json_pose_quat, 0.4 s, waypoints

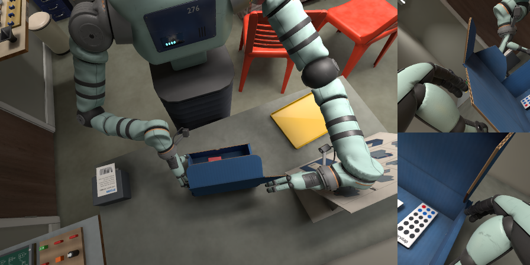R 398 -115 88, 3 29 -96, 99 -14 -1, 81, tips 14 -12 102, 18 91 104, 3 89 105. L 532 142 189, -7 -57 -82, -2 82 -57, 50, tips 13 -8 105, 18 -71 105, 3 -71 105. Base. Camera 555 -33 803, -38 -1 -93, 25 96 -11
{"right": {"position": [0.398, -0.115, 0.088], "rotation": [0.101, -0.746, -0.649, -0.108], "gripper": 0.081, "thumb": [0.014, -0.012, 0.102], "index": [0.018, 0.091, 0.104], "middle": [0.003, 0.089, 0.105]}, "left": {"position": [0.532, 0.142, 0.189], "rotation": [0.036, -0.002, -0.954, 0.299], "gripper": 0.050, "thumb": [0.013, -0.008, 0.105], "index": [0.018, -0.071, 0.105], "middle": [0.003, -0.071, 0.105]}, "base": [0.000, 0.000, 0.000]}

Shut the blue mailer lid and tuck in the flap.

{"right": {"position": [0.398, -0.115, 0.072], "rotation": [0.102, -0.749, -0.647, -0.098], "gripper": 0.074, "thumb": [0.009, -0.004, 0.103], "index": [0.014, 0.074, 0.107], "middle": [0.003, 0.090, 0.105]}, "left": {"position": [0.524, 0.142, 0.186], "rotation": [0.046, 0.004, -0.955, 0.293], "gripper": 0.053, "thumb": [0.013, -0.007, 0.105], "index": [0.018, -0.072, 0.105], "middle": [0.003, -0.072, 0.105]}}
